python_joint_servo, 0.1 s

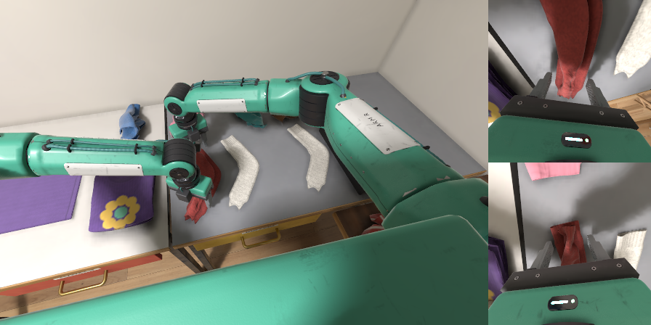R joints 80 5 -98 69 83 -78 42, 637 57 832, 0 0 -100, 39 -92 0, 70. L joints 82 28 -107 119 73 -76 63, 432 65 830, 0 -1 -100, -51 -86 0, 70. Torso joints 630. Base. Head -12 54. Camera 128 -15 1412, 57 -12 -81, -21 -98 0
right.servo_j([1.395, 0.088, -1.703, 1.205, 1.456, -1.368, 0.736])
right.gripper.move(0.070)
left.servo_j([1.438, 0.496, -1.861, 2.069, 1.282, -1.318, 1.096])
left.gripper.move(0.070)
torso.move(0.630)
base.move(0.000, 0.000, 0.000)
head.move(-0.211, 0.942)

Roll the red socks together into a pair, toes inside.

right.servo_j([1.416, 0.100, -1.688, 1.230, 1.466, -1.392, 0.744])
left.servo_j([1.460, 0.505, -1.842, 2.093, 1.309, -1.338, 1.101])
